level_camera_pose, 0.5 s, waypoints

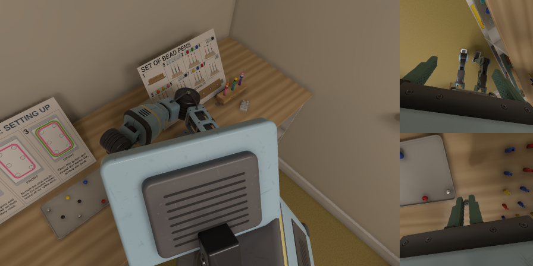R -199 878 389, -1 100 0, 68 1 73, 11. L -126 697 -63, 0 100 0, 5 0 100, 110. Base. Camera 1741, 7 83 55, 100 -8 0
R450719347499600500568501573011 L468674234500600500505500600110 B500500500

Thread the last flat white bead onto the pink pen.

R471714370499600500583500556000
